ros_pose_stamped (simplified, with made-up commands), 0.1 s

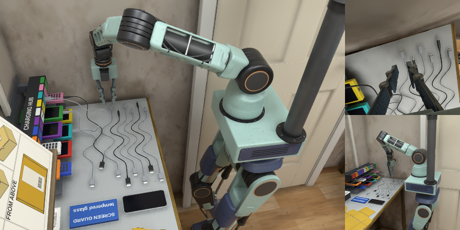R 475 -312 73, 0 0 -100, -100 -2 0, 25. Base. Camera 416 746 929, -15 -73 -67, -98 17 3
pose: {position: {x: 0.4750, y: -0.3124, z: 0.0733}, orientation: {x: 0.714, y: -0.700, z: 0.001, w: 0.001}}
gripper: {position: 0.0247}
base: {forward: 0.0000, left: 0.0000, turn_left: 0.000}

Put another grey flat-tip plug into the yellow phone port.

pose: {position: {x: 0.4721, y: -0.3223, z: 0.0532}, orientation: {x: 0.719, y: -0.695, z: 0.000, w: 0.001}}
gripper: {position: 0.0194}
